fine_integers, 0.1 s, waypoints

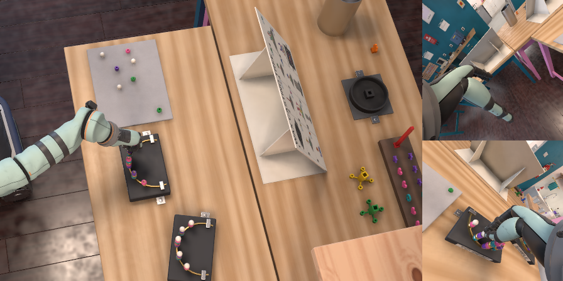R 532 -470 100, 0 0 -100, 95 -32 0, 0, tips 12 35 104, 19 41 105, 5 42 105. L 513 225 315, 0 0 -100, -100 0 0, 81, tips 13 10 103, 18 -89 104, 3 -90 105. Base. Camera 340 -1145 1874, 21 32 -92, 93 -34 9
53203,-46983,9971,25494,18322,13,0,1240,3491,10441,1948,4070,10509,532,4161,10471,51304,22533,31458,22210,-22205,-33,8060,1280,1034,10332,1778,-8904,10425,344,-8953,10525,0,0,0

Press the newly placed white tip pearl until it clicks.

53108,-46934,8859,25583,18187,8,0,1350,4189,10244,1945,3850,10403,517,3882,10353,51310,22517,31450,22211,-22205,-17,8060,1279,1034,10331,1778,-8904,10425,344,-8954,10525,-1,1,0
